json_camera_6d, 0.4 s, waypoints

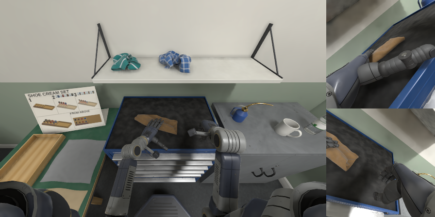R 195 135 563, -4 61 79, 18 -77 61, 38, tips 15 20 125, 21 73 125, 4 74 125, -12 74 121, -28 76 109. L -45 176 700, 19 38 91, -38 88 -29, 96, tips 122 -1 32, 26 -145 95, 4 -154 101, -18 -146 96, -40 -124 83. Base. Head 0 46. Camera 1550, 0 -70 -72
{"right": {"position": [0.195, 0.135, 0.563], "rotation": [-0.984, -0.161, 0.079, 0.175, -0.774, 0.609], "gripper": 0.038, "thumb": [0.015, 0.020, 0.125], "index": [0.021, 0.073, 0.125], "middle": [0.004, 0.074, 0.125], "ring": [-0.012, 0.074, 0.121], "little": [-0.028, 0.076, 0.109]}, "left": {"position": [-0.045, 0.176, 0.700], "rotation": [0.904, 0.294, -0.309, -0.384, 0.876, -0.290], "gripper": 0.096, "thumb": [0.122, -0.001, 0.032], "index": [0.026, -0.145, 0.095], "middle": [0.004, -0.154, 0.101], "ring": [-0.018, -0.146, 0.096], "little": [-0.040, -0.124, 0.083]}, "base": [0.000, 0.000, 0.000], "head": [0.002, 0.798]}

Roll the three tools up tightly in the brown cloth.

{"right": {"position": [0.195, 0.135, 0.563], "rotation": [-0.984, -0.161, 0.079, 0.175, -0.773, 0.609], "gripper": 0.038, "thumb": [0.015, 0.020, 0.125], "index": [0.021, 0.073, 0.125], "middle": [0.004, 0.074, 0.125], "ring": [-0.012, 0.073, 0.122], "little": [-0.028, 0.076, 0.109]}, "left": {"position": [-0.040, 0.173, 0.711], "rotation": [0.914, 0.279, -0.294, -0.367, 0.878, -0.308], "gripper": 0.096, "thumb": [0.121, 0.000, 0.032], "index": [0.026, -0.143, 0.097], "middle": [0.004, -0.153, 0.102], "ring": [-0.018, -0.145, 0.097], "little": [-0.040, -0.123, 0.085]}, "base": [0.000, 0.000, 0.000], "head": [0.003, 0.797]}
